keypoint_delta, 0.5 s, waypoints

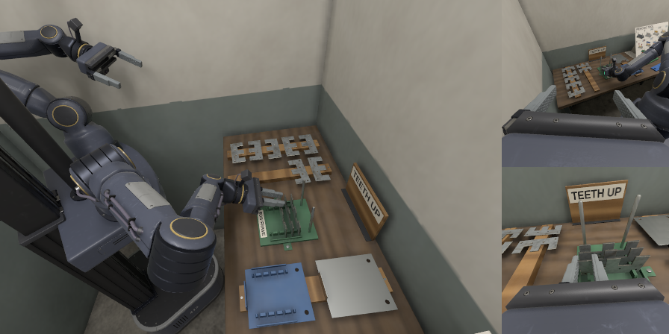R 41 602 452, 90 42 8, 9 0 -100, 24. L -412 267 723, 88 43 -20, -29 14 -95, 110. Base. Camera 1508, -6 70 71, 100 8 0

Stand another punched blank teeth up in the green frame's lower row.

R498497500499502511501502489 L500500500 B500500500
